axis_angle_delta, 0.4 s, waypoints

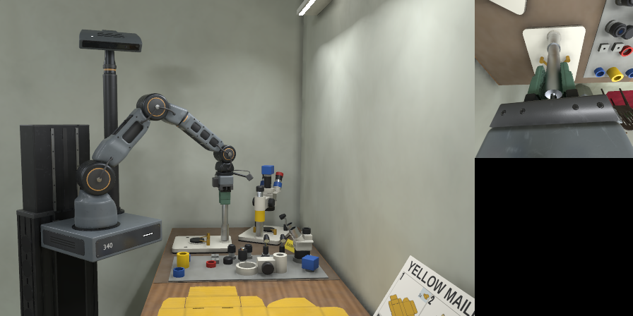R 278 442 989, 0 0 -100, 72 -69 0, 25. Base. Camera 1277 -910 1306, -57 82 -9, 82 57 1

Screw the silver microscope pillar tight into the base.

position: 0.2 0.2 -0.1; rotation: -0.01 0.01 -1.00 54.1; gripper: 0.0
base: 0.0 0.0 0.0
